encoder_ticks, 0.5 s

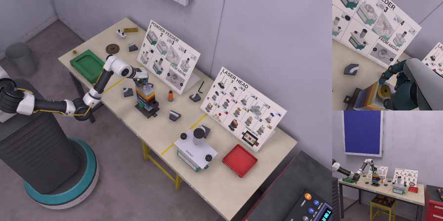R joints 46 21 88 16 -96 5, 596 -378 227, 0 0 -100, 99 -13 0, 11, tips 2 28 125, 30 63 126, 6 45 70, -10 42 62, -21 40 56. Torso joints 390. Base. Camera -19 -1217 1503, 38 39 -84, 72 -70 0
2567,2288,3054,2234,953,2106,11,2,28,125,30,63,126,6,45,70,-10,42,62,-21,40,56,390,0,0,2048

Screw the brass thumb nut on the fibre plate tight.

2567,2288,3054,2234,953,2106,0,13,41,123,24,48,123,6,45,70,-10,42,62,-21,41,57,390,0,0,2048
